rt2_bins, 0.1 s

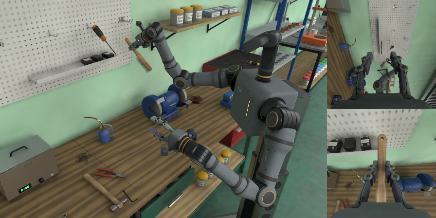R 580 -547 1445, 44 -66 -60, -85 -52 -4, 19. L 564 97 1325, 61 -79 9, -6 7 100, 50. Camera 717 965 1931, -18 -84 -51, -98 20 3

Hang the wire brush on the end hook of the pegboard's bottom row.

0 120 119 143 125 125 127 253 128 128 128 128 128 128 135
